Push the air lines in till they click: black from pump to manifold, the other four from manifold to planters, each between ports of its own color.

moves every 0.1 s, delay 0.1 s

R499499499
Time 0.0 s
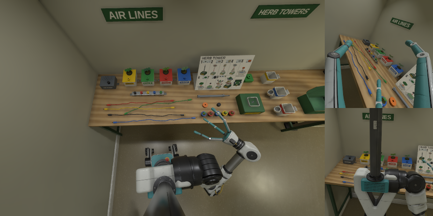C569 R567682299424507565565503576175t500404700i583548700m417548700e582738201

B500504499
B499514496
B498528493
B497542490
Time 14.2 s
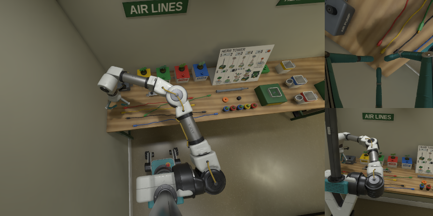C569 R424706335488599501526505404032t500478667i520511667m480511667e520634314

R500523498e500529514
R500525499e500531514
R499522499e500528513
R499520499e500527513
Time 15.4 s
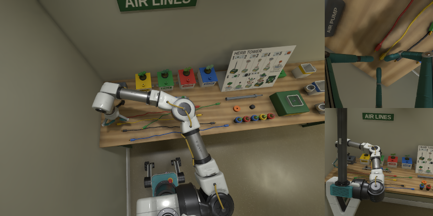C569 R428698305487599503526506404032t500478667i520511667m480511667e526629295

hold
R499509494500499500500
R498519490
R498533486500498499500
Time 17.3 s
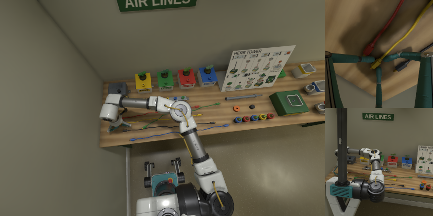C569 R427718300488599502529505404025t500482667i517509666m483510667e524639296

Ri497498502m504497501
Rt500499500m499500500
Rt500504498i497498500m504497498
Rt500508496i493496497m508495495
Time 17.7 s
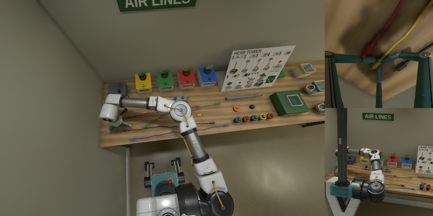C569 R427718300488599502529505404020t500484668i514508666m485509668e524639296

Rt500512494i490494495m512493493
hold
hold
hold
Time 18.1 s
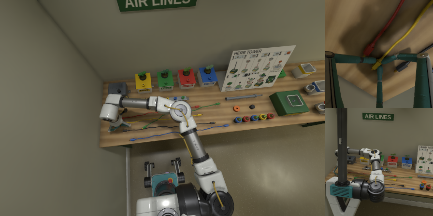C569 R427718300488599502529505404013t500486666i510507664m491508665e524639296

hold
hold
R500500499
R500498499
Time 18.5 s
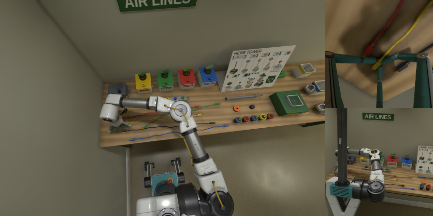C569 R427718300488599502529505404013t500486666i510507664m491508665e524639296

R500493499
R500486500
R501476501501499500500
R502466504502498499500t500508497i497497500m503495499
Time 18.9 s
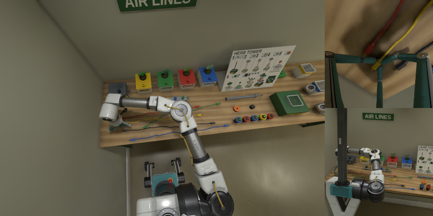C569 R427715300488599502529505404012t500486666i509507664m492508665e525638296

R505458508504495496500
R508453513507491493500m504494498
R511453519511486490500i496496498
R514457524514482488500
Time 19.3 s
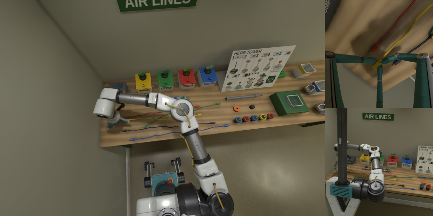C569 R430702304492599507536509407013t500486667i510508665m491508666e525631295

R517461529517479486500
R519465532518477484500
R521469536519476484500
R523472539519476484500
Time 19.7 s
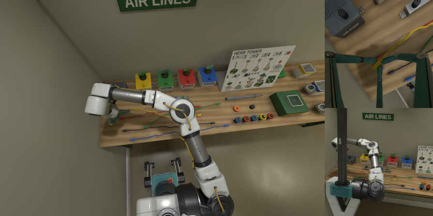C569 R435691313503597522556517419012t500486668i509508665m491508666e522619291

R525475542519476484500
R527477544519476484500
R527480544519476483500
R528483546519477484500
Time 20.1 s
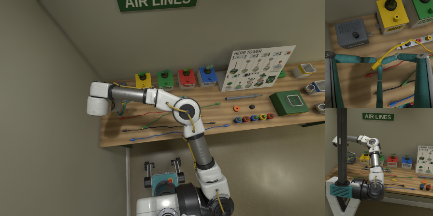C569 R445681331511588547582519445012t500486668i509508665m491508666e525611288

R527486546519477484500
R527489546518476484500
R527491544518476484500
R526493543519476484500
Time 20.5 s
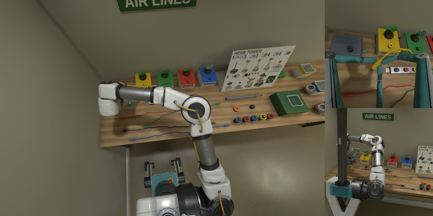C569 R454676348510573567596511473012t500486668i509508665m491508666e533605288

R525496541519476484500
R523498538519476484500e528494502
R521502535517478485500e526495501
R519505533516480486500
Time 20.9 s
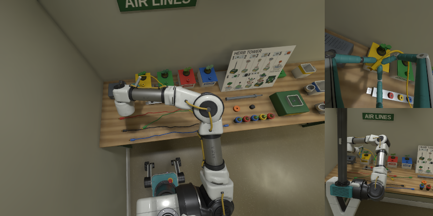C569 R462673363501556583600496502012t500486668i509508665m491508666e543602289

R517508529513483489500
R515511524510487491500
R511511518506492495500
R507509512503496497500
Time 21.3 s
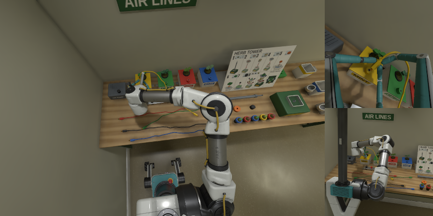C569 R467675373491544590597482519012t500486668i509508665m491508666e550601289

R503507506
hold
hold
hold
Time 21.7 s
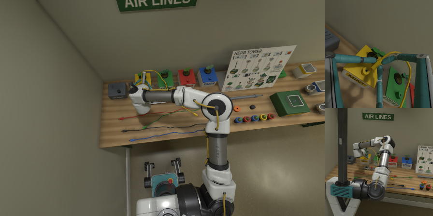C569 R469677375490542590596480521012t500486668i509508665m491508666e552603290

R497503501
R496506502
R496510502
R497510500
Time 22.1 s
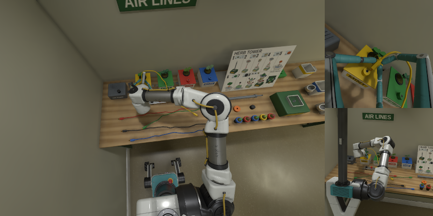C569 R468679376490542590596480520012t500486668i509508665m491508666e551604290

R498509499
R499506499
R500505499
R500505499
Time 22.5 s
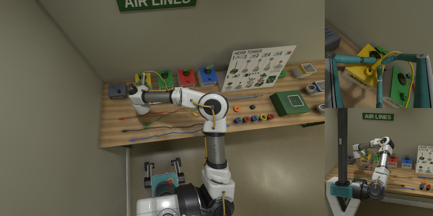C569 R467682376490542590596480520012t500486668i509508665m491508666e550606291

R500504498
R500503497
R500502496
R500501494500500501500t500509495i496495498m505494497
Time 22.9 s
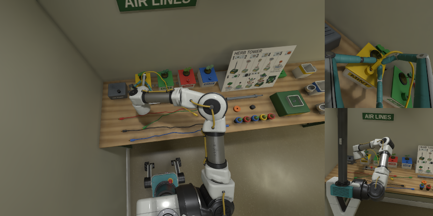C569 R468683376490542590596480520012t500486668i509508665m492508666e550606291

R500501493t500510494i495494497m506493496
R500501492500500501500t500511494i494494497m507493496
R500501492500500501500t500512494m508492495
R500501491i493493497
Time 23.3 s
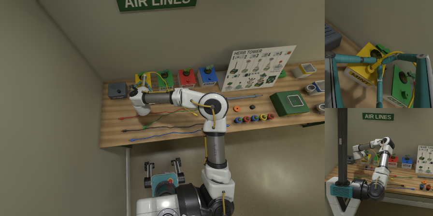C569 R468683375489542590596481520012t500486668i509508665m492508666e550606292

hold
R499502494500500500500
hold
hold
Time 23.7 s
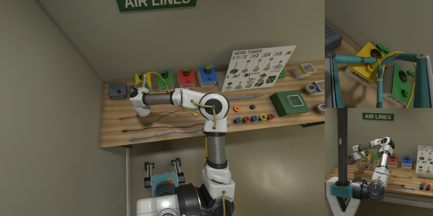C569 R468683374489542590596482520012t500486668i509508665m493508667e551606292

R499503495t500515491i490491494m510490491
R499503494t500522486i482487488m518486485
Rt500525482i478485484m522483481
R499504493t500525482i477484484m521483481
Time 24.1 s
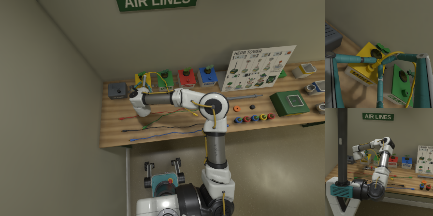C569 R468683374489542590596482520011t500487668i509508664m494508666e551606292

R499505494
R499506494t500525483
hold
R499507495
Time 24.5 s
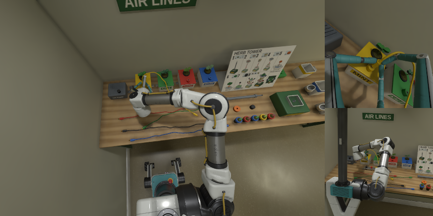C569 R468683373489541590596482519010t500488667i509508664m498509666e551606292

hold
hold
hold
hold
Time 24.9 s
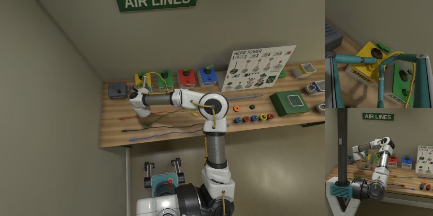C569 R468684373489541590596482519010t500488667i509508664m498509665e551606292

hold
R498506495
R498507495
R499508494
R499510494
R500511494
R500512495
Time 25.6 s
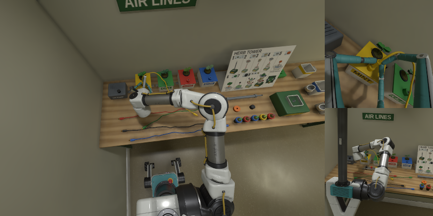C569 R468684374489541590597482519010t500488667i509508664m498509665e550607292

R500513495
R500514495
R500514495
R500513495
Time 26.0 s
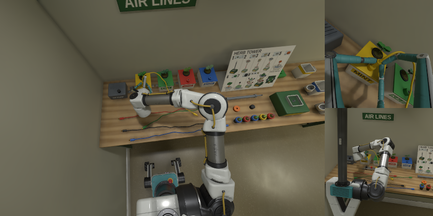C569 R468685374489541590597483519010t500488667i509508663m499509665e550608293

hold
hold
R500509496
R500507496e498500500
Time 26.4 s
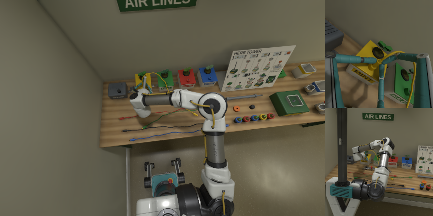C569 R468686374489541590597482519010t500487667i510508663m499509665e550608293

R500504498
R500501498
R499499499
R499498499
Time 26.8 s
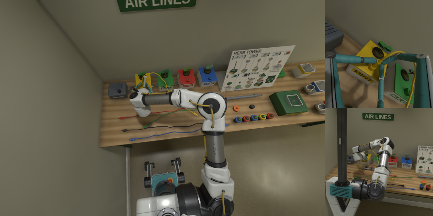C569 R468686374489542590596482520010t500487667i509508663m499509665e550608293

R499498499
hold
R500498499t500523484i479485487m516483484
Rt500519488i484488491m511486489
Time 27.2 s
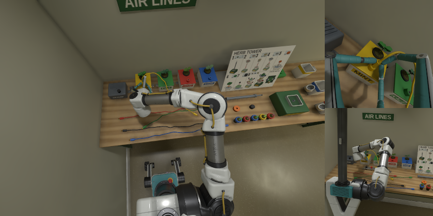C569 R468686374489542590596482520009t500487667i508508663m498509665e550607292

Rt500519489i485488492
hold
Rt500520487i484488490m512485488
Rt500523485i481486488m515484486
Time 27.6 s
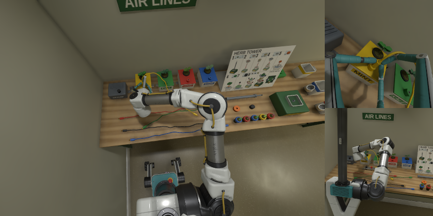C569 R468686374489542590596482520009t500487668i508508664m498509666e550607292

Rt500525483i479485486m517483483
Rt500525482i478484485m519484482
Rt500520486i483487489m514487487
Rt500506495i497495498m500495496
Rt500493500i509502503m487503501
Rt500491500i512504504m484505502
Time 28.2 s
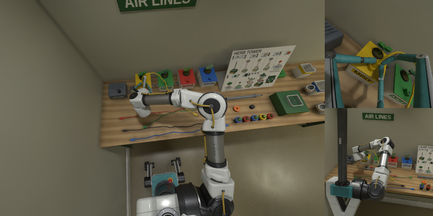C569 R468686374489541590596482520009t500487667i508508664m497509665e550607292

Rt500491501i514505504m483504503
Rt500495501i511504503m492501502
Rt500499500i508503502m496499501
Rt500501500i507502502m498498501
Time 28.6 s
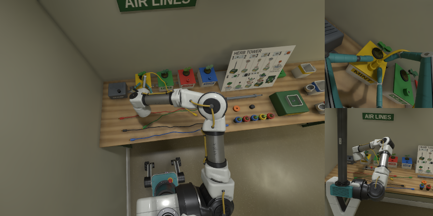C569 R468685374489542590596482520031t500477667i518511667m482513667e550607292

R499498498
R500496495i503502501
R501491487
R504486478499501500500i501501501m501500500
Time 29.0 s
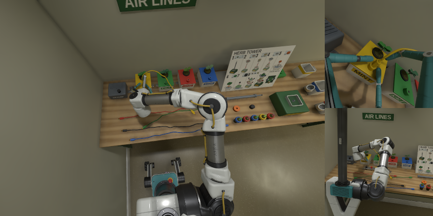C569 R468685373489542590596482520035t500477667i523512668m479511668e550606292

R510482466495502500500m502500499
R516480456492504501500i499500500
R527482449487506501500i497499499e527478487
R537484446483509501500i496498499e533478485
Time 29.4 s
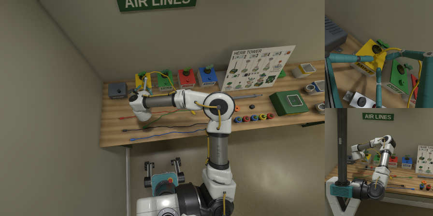C569 R471681364491545589597483519035t500477668i523513669m480511667e554601289

R547489448480510500500
R554494452478511500500i499499499
R561500458478511500500
R565504463478511501500
